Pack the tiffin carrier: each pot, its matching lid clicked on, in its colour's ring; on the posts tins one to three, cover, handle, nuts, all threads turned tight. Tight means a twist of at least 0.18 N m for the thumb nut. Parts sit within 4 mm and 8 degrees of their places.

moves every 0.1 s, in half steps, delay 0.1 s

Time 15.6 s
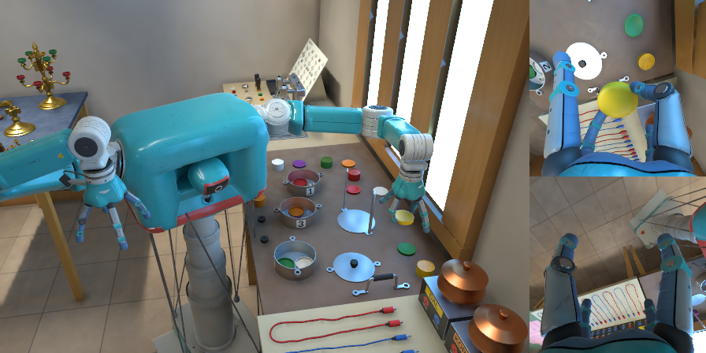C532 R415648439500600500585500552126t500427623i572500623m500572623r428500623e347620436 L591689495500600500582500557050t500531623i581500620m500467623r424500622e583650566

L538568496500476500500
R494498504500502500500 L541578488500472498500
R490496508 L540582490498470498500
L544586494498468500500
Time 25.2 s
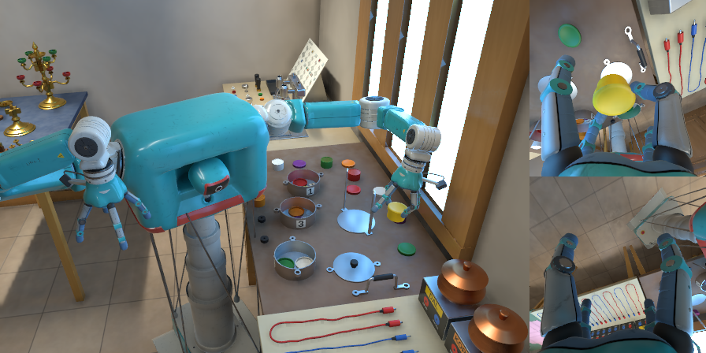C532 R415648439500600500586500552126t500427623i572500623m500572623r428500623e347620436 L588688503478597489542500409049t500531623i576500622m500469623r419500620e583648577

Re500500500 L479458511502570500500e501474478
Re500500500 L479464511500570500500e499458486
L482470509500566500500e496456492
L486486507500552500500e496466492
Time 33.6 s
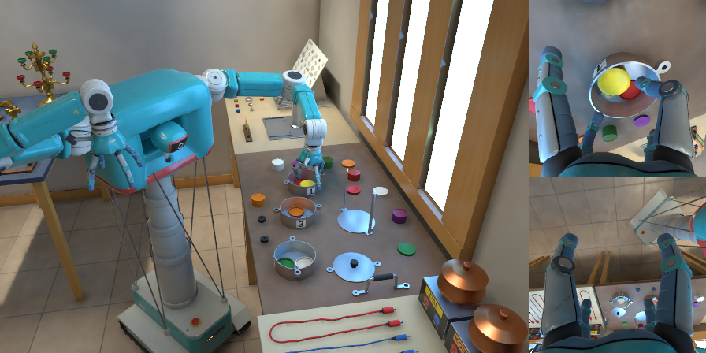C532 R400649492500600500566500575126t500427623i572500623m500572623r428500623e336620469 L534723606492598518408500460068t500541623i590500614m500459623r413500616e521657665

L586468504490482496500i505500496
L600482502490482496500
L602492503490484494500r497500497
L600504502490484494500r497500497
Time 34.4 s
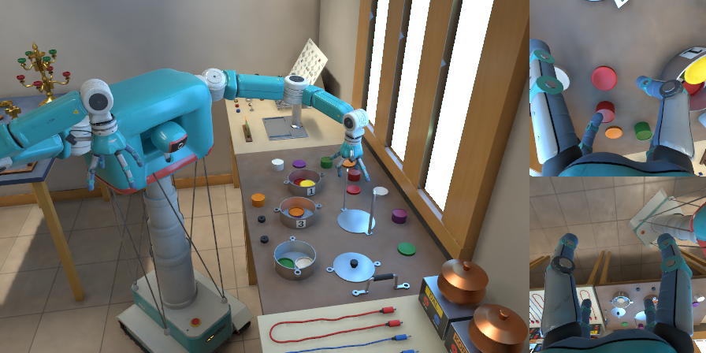C532 R400649492500600500566500575126t500427623i572500623m500572623r428500623e336620469 L573723606497600503422499438070t500541623i596500608m500459623r407500611e523658655

L518548503494490494500r498500498
L504526502
L500508502
hold
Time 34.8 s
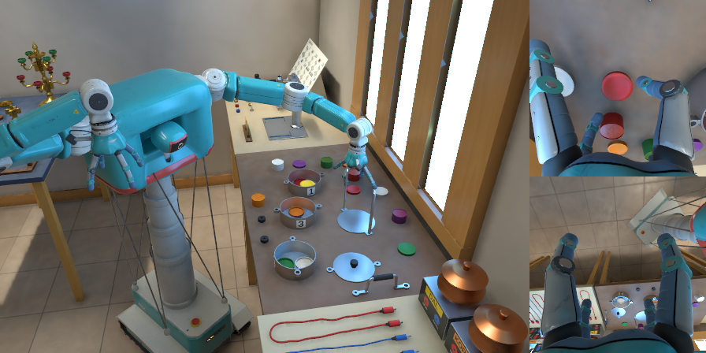C532 R400648492500600500566500575126t500427623i572500623m500572623r428500623e336620469 L578732606499600500425499433070t500541623i596500609m500459623r404500609e523663651

hold
L500514500
L500530498
L500534498
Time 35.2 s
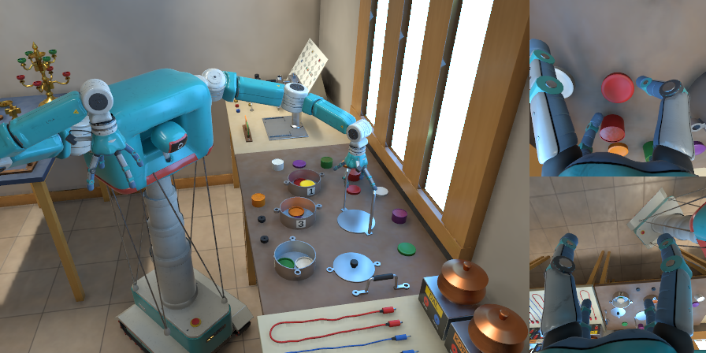C532 R400648492500600500566500575126t500427623i572500623m500572623r428500623e336620469 L578733606500600500425500433070t500541623i596500609m500459623r404500608e523664650

L500528500t500496500m500504500
L498524500t500495500m500505500
L498518500m500505500
L500508500t500495500m500505500
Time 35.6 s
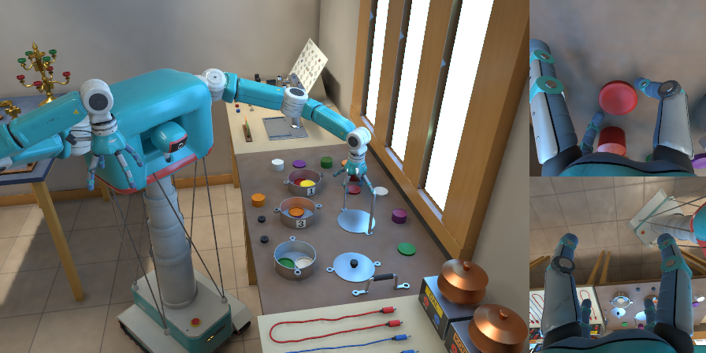C532 R400649492500600500566500575126t500427623i572500623m500572623r428500623e336620469 L578741606500600500425500433063t500538623i596500609m500462623r404500608e522668648

L500500502t500496500m500505500
Lt500495500m500505500
Lt500496500m500505500
Lt500498500m500505500
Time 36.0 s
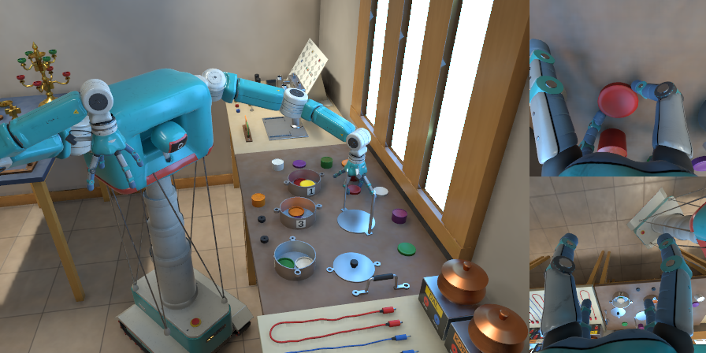C532 R400649492500600500566500575126t500427623i572500623m500572623r428500623e336620469 L578742606500600500425500433055t500534623i596500609m500465623r404500608e522668647

Lt500496499i499500501m500508498r501500501
Lt500491497i496500504m500515495r505500504
L498500500t500486495i495500504m500521493
Li495500505r505500504
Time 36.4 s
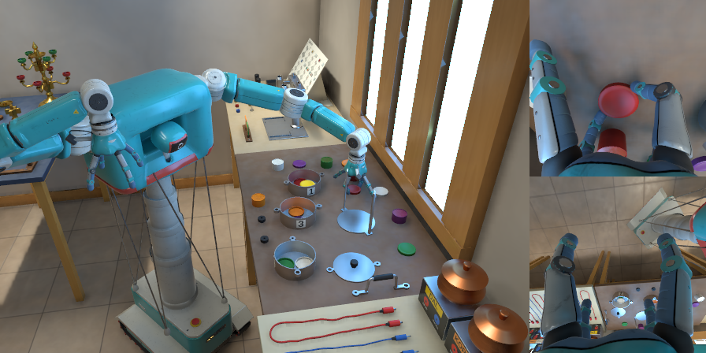C532 R400649492500600500566500575126t500427623i572500623m500572623r428500623e336620469 L578742606500600500425500433051t500532623i595500610m500467622r406500610e522668647

Lt500486496i493500505m500520494r505500504
L498494500r505500504
L498476502i495500504r506500504
L502454508i494500504r506500504
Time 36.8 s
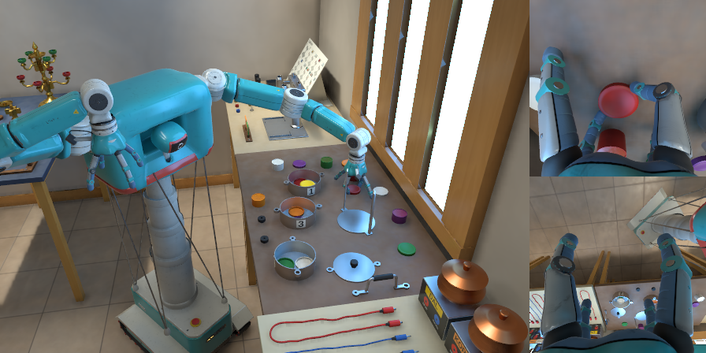C532 R400649492500600500566500575126t500427623i572500623m500572623r428500623e336620469 L578741606500600500425500434051t500531623i587500616m500467623r412500615e522668647

L505440530r506500504
L508440556t500486495i497500501r506500503
L511458577i499500500r506500503
L512476585i498500501
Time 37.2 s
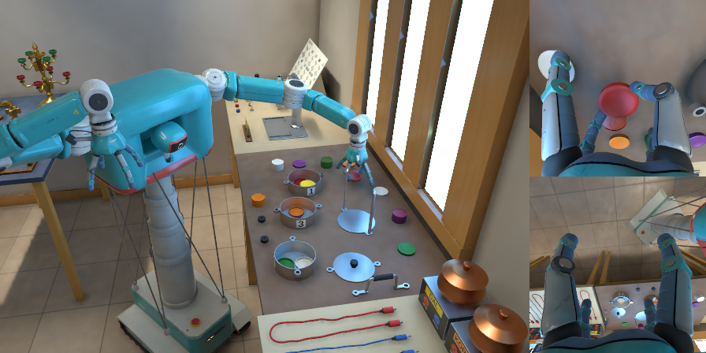C532 R400648492500600500566500575126t500427623i572500623m500572623r428500623e336620469 L579730614500600500425500433051t500531623i581500619m500467623r419500619e522662655

L511490571i496500502r505500502
L508496550
L503498526
hold
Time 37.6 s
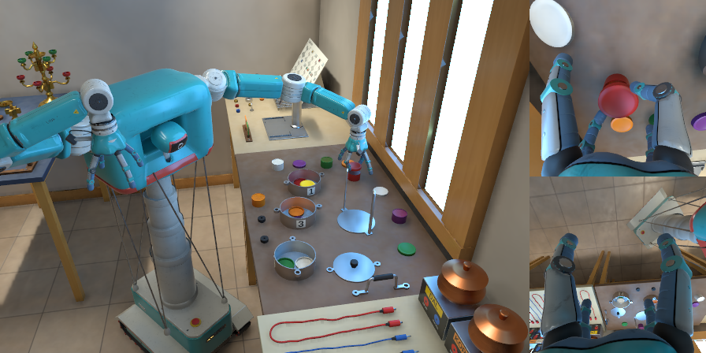C532 R400649492500600500566500575126t500427623i572500623m500572623r428500623e336620469 L582728628500600500425500433051t500531623i578500621m500467623r424500621e521659664

Li498500501
L500498500
hold
L500500500
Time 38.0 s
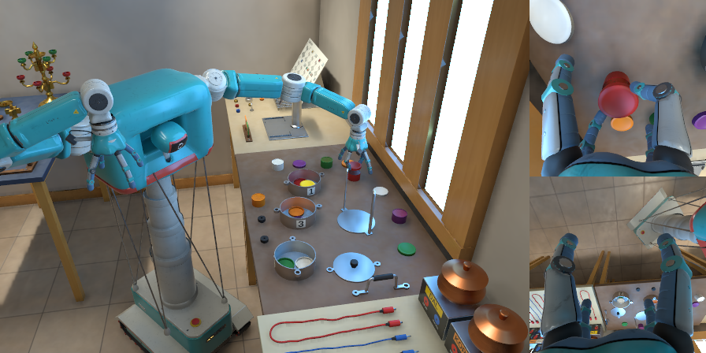C532 R400649492500600500566500575126t500427623i572500623m500572623r428500623e336620469 L582728628500600500425500433051t500531623i576500622m500467623r425500622e521659665

L500512498
L502524498
L502526500
L500520500
